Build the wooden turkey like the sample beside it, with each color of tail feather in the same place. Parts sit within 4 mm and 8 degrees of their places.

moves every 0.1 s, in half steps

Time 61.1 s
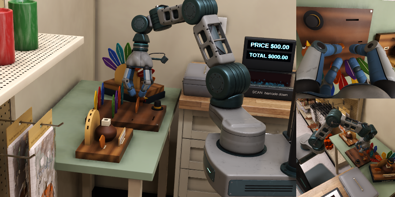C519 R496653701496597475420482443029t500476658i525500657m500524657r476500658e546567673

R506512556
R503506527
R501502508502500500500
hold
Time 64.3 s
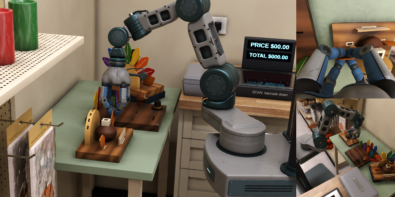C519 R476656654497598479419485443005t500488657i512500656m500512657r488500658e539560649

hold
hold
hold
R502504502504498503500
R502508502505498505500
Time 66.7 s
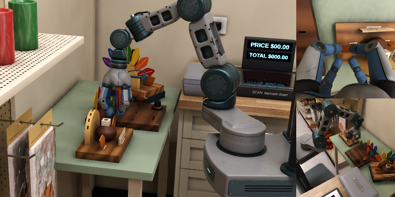C519 R476656657495598481420485442031t500474657i525500657m500525657r475500657e540559649

R471440548503502505500
R458440568505502507500
R449450582505502507500r501500500
R449462591507502505500
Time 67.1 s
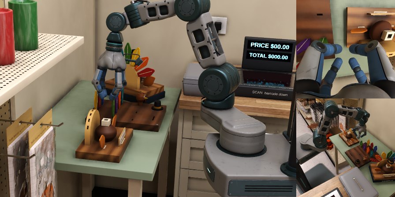C519 R468644670490598485420483443030t500476657i524500657m500524657r476500657e537561653

R454476598509502506500
R462490601507502505500
R472508603
R483522598502500498500
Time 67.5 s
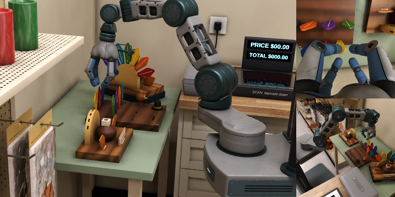C519 R460641691487599489420483443029t500476657i524500657m500524657r476500657e528568663

R492528580500500498500
R498528557500500498500
R499530538
R498530524498500500500
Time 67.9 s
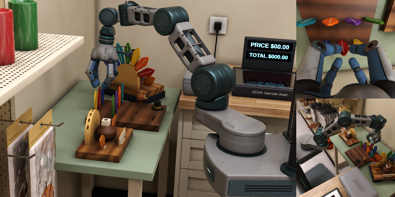C519 R459648705489599489419485443029t500476657i524500657m500524657r476500657e522577672

R500520512
hold
hold
hold
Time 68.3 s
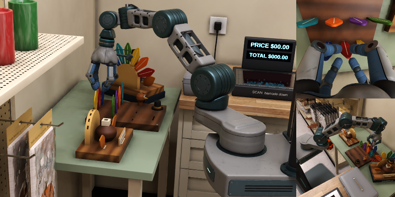C519 R459650706489599488419484443029t500476657i524500657m500524657r476500657e522579673

hold
hold
R498512500t500504500i496500500m500496500r505500500e505506505
R496526497
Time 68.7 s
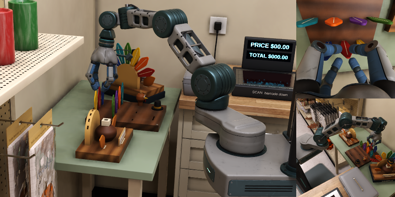C519 R459651706489599488419484443028t500476657i524500657m500524657r476500657e522580673

R496534497t500504500m500496500r505500500
R497534495t500504500i496500500m500496500r505500500
R497532493t500504500i496500500m500496500r505500500
R499528496t500504500m500496500r505500500
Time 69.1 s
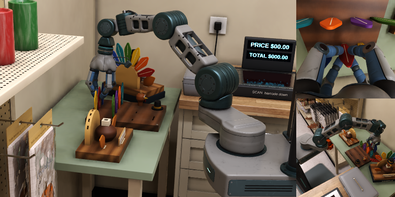C519 R458659705489599488419484443018t500482657i519500657m500519657r483500658e522581674

R500516498t500505500i496500500m500496500r505500500
Rt500505500i496500500m500496500r505500500
R500500500t500502500m500496500r503500500
R500498500t500499500i496500501m500496501r500500499
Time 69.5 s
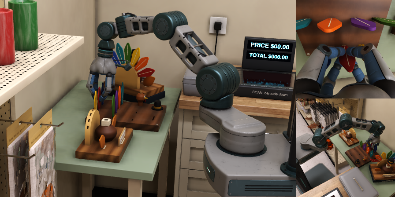C519 R458661705489599488419484443010t500485658i515500657m500515657r486500658e522581674

R498486500t500503498i497500498m500497498r506500497
R498470500t500510496i489500494m500489494r514500493
R500458498t500515492i481500488m500481488r522500488
R505452495t500515492i479500487m500480487r523500486
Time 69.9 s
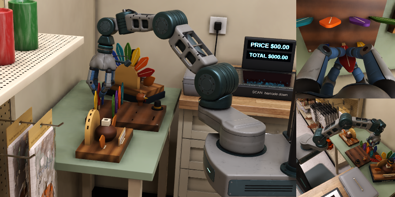C519 R458656705489599488419484443007t500487657i514500657m500513657r488500657e522580673

R516440480
R529428464i482500489
R540424446502500500500
R540426434
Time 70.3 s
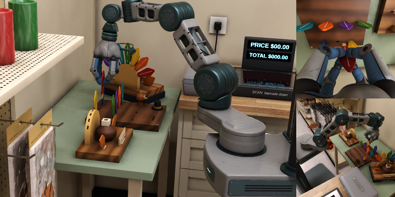C519 R463641698489599489419484443005t500487657i513500656m500512656r489500657e528570667

R532430420501500504500
R520436412501500508500
R509446402500502512500
R496458396502502513500
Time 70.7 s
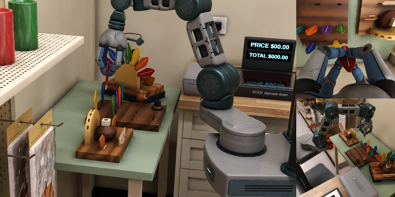C519 R468627680482598491420480443005t500487657i513500656m500512656r489500657e541559654

R487474392504502511500e545476441
R479484389509500508500e536482445
R479494391512500502500e518486444
R475502388515500497500e498490445
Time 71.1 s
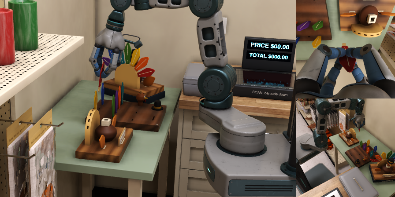C519 R464623657477597497421479443005t500487657i513500656m500512656r489500657e548555641

R473510388520500491500
R475516390523500486500
R477520390526502480500
R478526393527502476500
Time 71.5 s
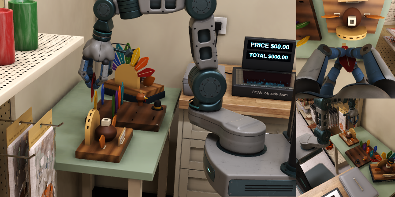C519 R459626634486598512419496441005t500487657i513500656m500512656r489500657e539554628

R483526412522502480500
R489522437517502485500i482499489m499482489r521499487
R495512469510502490500i482499489m499482489r521499487
Ri482499489m499482489r521499487
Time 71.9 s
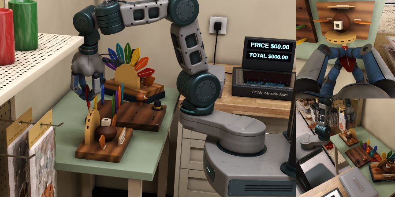C519 R457630620498597524419512442005t500487657i512500656m500512656r489500657e524557614

Ri482499489m499482489r522499487
Ri482499489m499482489r522499487
Ri482499489m499482489r522499487
R500502502502500500500i482498489m499482489r521498487
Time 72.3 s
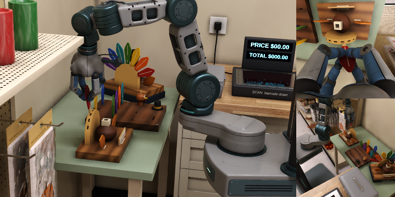C519 R457630620498597525419513443005t500487657i513500656m500512656r489500657e524557614

R501502506504500499500i482498489m499482489r521498487
R501504506i482498489m499482489r521498487
R499508504i482498489m499482489r522498487
R501508504i482498489m499482489r522498487
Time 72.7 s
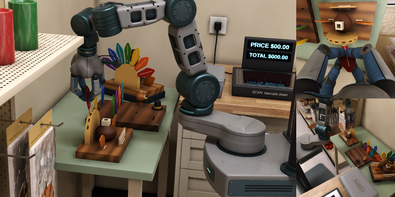C519 R457631621499596526419515443005t500487657i513500656m500512656r489500657e523557614

R501510504i482498489m499482489r522498487
R501516506i482498489m499482489r522498487
R502522511i482498489m499482489r522498487
R502524511i482498489m499482488r522498486
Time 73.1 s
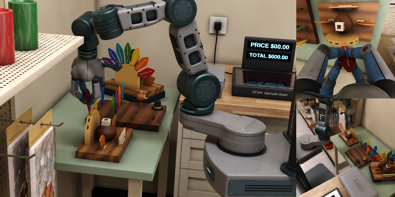C519 R457634623499596527419515443005t500487657i512500656m500512656r489500657e524557615

R502524511i482498489m499482488r522498486
R501516506i482498489m499482488r522498486
Ri482498489m499482489r522498486
Ri482498489m499482489r521498486
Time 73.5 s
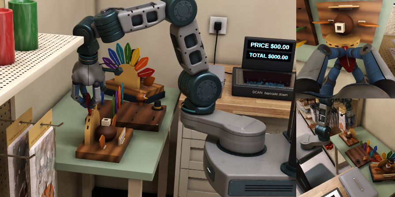C519 R457638624499596527419515443005t500488657i512500656m500512656r489500657e524557616

Ri482498489m499482489r521498486
Rt500510494i486498492m499486492r516498490
R500500500t500504499i495499498m500495498r506499498
R500498500t500499500i501500500m500501500r499500500
Rt500497500i503500500m500503500r497500500
R500498502498500502500t500495500i505500500m500505500r495500500
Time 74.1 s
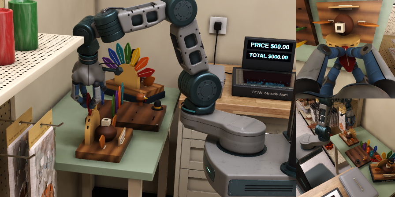C519 R457638624499596526419515443009t500486657i514500656m500514657r486500658e524557616

R500500502487500502500t500493500i507500500m500507500r492500499
R499500504475500502500t500493500i508500501m500508501r492500500
R499502506467500504500t500497500i504500501m500504501r495500500
R501502506462500506500i501500501
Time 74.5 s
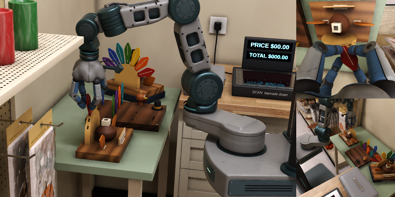C519 R457638624497599512419505442024t500478657i522500657m500521657r479500657e528557623

R501502506463500504500
R501502506463500504500r501500500
R499502506460500505500e500510555
R503504507459498505500
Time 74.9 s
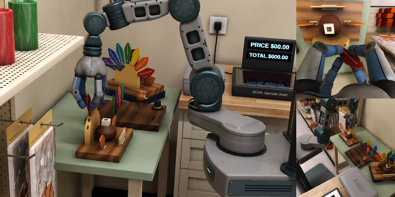C519 R457639624495599490419490442023t500479657i521500657m500521657r479500657e530557634

R503504509460498505500
R499504504461500503500
R499506504461500503500
R501506506461500503500
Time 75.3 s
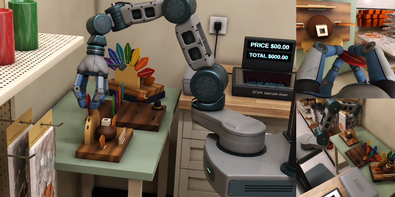C519 R457639625492591460420470448023t500479657i521500657m500521657r479500657e526561644

R501506506460498505500
R501506504460498505500
R501506504465500504500
R499504506469500503500
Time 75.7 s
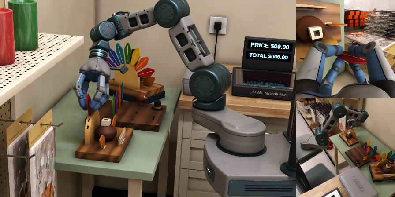C519 R457640625489577437421455458023t500479657i521500657m500521657r479500657e521567654

R500502502482500501500
hold
hold
hold
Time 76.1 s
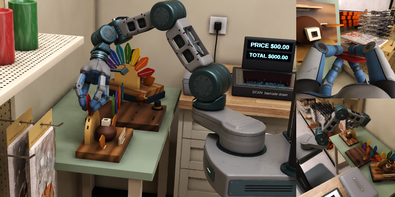C519 R457640625489572431422451462023t500479657i521500657m500521657r479500657e519569657

R502502502500500502500t500504500i495500500m500495500r504500500
R502500500
Rt500504500i495500500m500495500r504500500
R500500498t500504500i495500500m500495500r505500500
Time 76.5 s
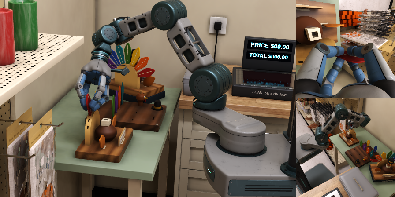C519 R457640625488571431422450462015t500483657i517500657m500517657r483500657e520569657

R500502498t500504500i495500500m500495500
Rt500504500i495500500m500495500r505500500
Rt500500499i498500499m500499499r501500500
R500498498t500505497i491500495m500491495r509500495
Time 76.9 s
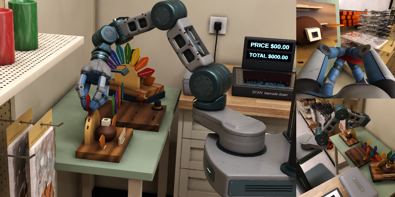C519 R458640625488571431422450462010t500486658i514500658m500514658r486500658e520569657

R499488494t500510494i483500489m500482489r517500490
R498476487t500514492i478500486m500477486r522500486
R497468485t500512493m500479487r520500488
R497468481502500500500
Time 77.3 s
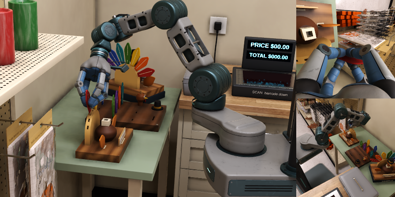C519 R457636623488572431422450462005t500488655i512500656m500512656r488500656e520568655

R495484469514500499500t500511494
R494500454527500497500
R492512444533500496500
R492520444533500496500
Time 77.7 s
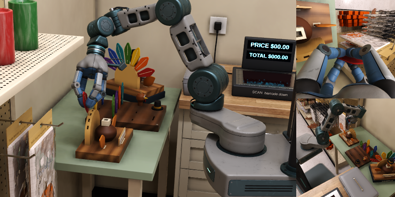C519 R456635616489580441421457456005t500488655i512500656m500512656r488500656e523562645

R490528452534502494500
R491536458532500493500
R492534466534500494500
R496530477534500494500
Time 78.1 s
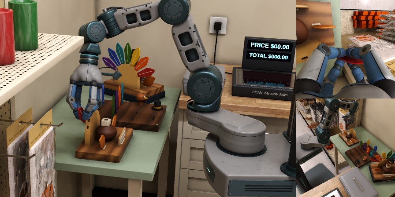C519 R454643606494593464420474446005t500488655i512500656m500512656r488500656e523559633

R497524483536500494500
R498522487536500494500
R500520490531500495500
R501518494527500497500
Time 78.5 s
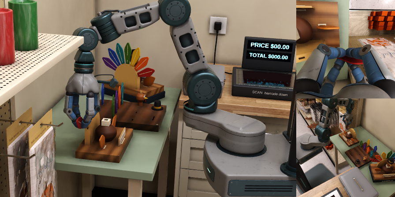C519 R454647604498599485419490442005t500488655i512500656m500512656r488500656e521559624

R500512498516500499500e493506483
hold
R500500502502502500500
hold
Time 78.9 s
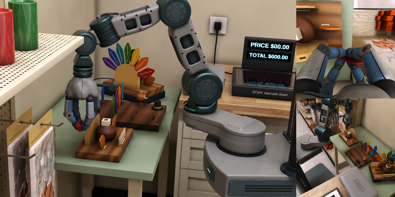C519 R454649604499600495419496442005t500488655i512500656m500512656r488500656e521559622

hold
R502504502502498500500
R501506506
R503506509502498502500
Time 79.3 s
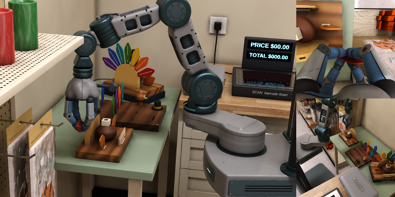C519 R454650604499600496419497441005t500488655i512500656m500512656r488500656e521559621

R502506513
R503508517
R502510523
R504512525
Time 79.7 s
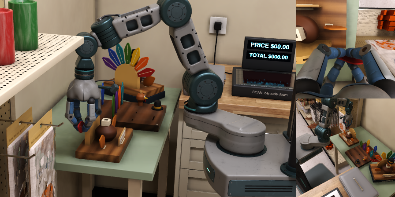C519 R455652608498600496419496441005t500488655i512500656m500512656r488500656e521559623

R506510525
R503506515
hold
R500500500t500510495r519500488
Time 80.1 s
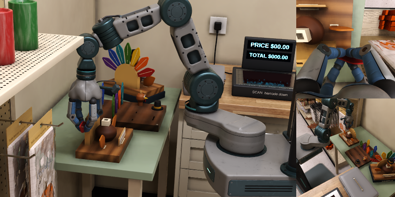C519 R455653611498600496419496441005t500488655i512500656m500512656r488500656e522559624

hold
Rt500508496i484500491m500484491r515500491
Rt500503498i495500497m500495497r505500497
R500498502t500499500i501500500m500501500r499500500
R500496502t500497500i503500500m500503500r497500500
Rt500495500i505500500m500505500r495500500
